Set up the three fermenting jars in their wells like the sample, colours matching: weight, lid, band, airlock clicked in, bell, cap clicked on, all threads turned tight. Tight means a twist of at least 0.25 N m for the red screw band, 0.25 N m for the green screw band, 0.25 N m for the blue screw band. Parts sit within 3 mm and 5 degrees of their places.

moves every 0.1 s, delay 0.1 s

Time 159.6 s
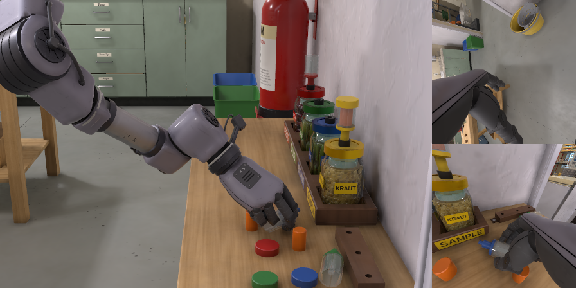C519 R529621500535588532568500426031t515523625i522570626m505569626r489541566l473538559e433541466 L360581685432573503455461420096t515512623i526395624m505394625r484394622l460398603e326558612

Rt501511497i500494498m500495498r500500499l500500499
Rt502524492i499489496m500491495r500500497l500500497
Rt503532488i499484495m500486494
Rm500486494r500500497
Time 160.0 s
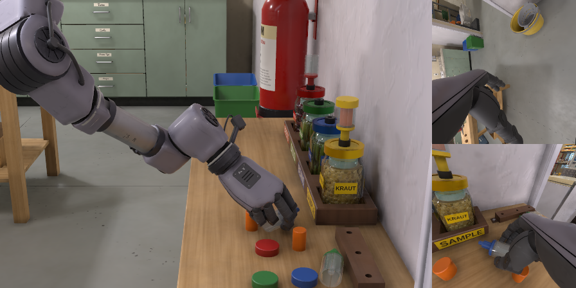C519 R528621500535588532568500426028t515525624i522568626m505567625r489541564l473538557e433541466 L360581685432573503455461420096t515512623i526395624m505394625r484394622l460398603e326558612

R500498500t504531489i499482495m500484494r500500497l500500498
R500490500l500500498
R501479501498499500500r500500497l500500498
R503469506491495500500t504532488l500501498
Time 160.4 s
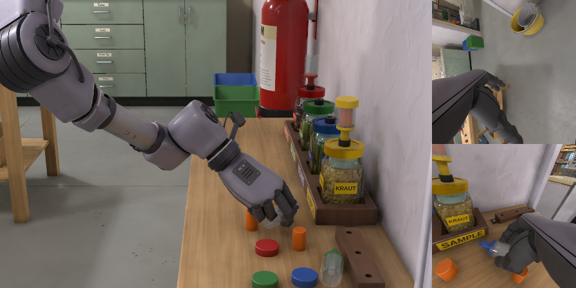C519 R528618500535588532568500426027t514525624i522567626m505567625r489541561l473538555e433540465 L360581685432573503455461420096t515512623i526395624m505394625r484394622l460398603e326558612

R505463514482491501500r500501497l500501498
R509462525474487501500
R513464533470485502500r500501498l500501498
R515465539468484503500
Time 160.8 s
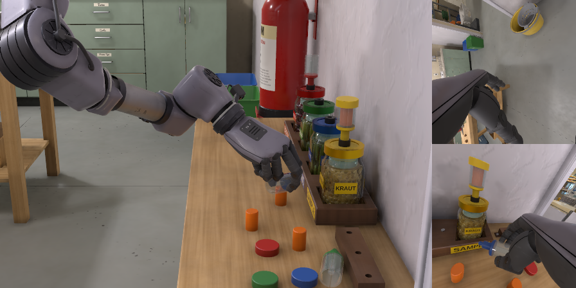C519 R530605504531594515576485437027t514525624i522567626m505567625r488541558l473539553e436538464 L360582684432573503455461420096t515512623i526395624m505394625r484394622l460398603e326558612

R516464541468484504500r500501499
R518465541468484505500
R519465541468484506500
R523465543467484508500
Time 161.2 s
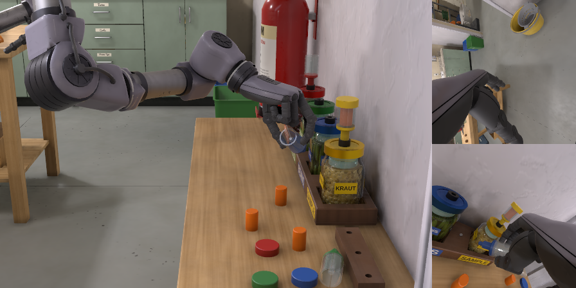C519 R537591519527594478588467467027t514525624i522567626m505567625r488542556l472540551e439553485 L360581685432573503455461420096t515512623i526395624m505394625r484394622l460398603e326558612

R526466545466484510500
R530471548465483511500
R531478549465483512500
R531487547467484512500
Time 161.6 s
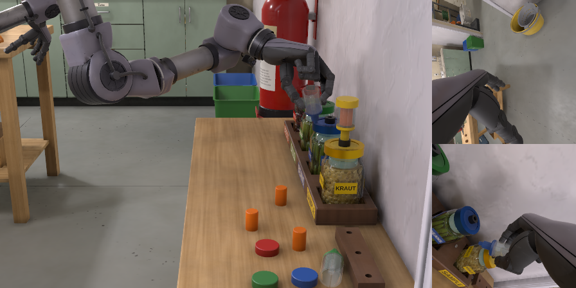C519 R549575539525574437596475509027t514525624i522567626m505567625r488543556l472540551e448560515 L360581684432573503455461420096t515512623i526395624m505394625r484394622l460398603e326558612

R526496539471486511500t505531488l500501499
R518502526478489509500
R511503515485492506500
R505503506
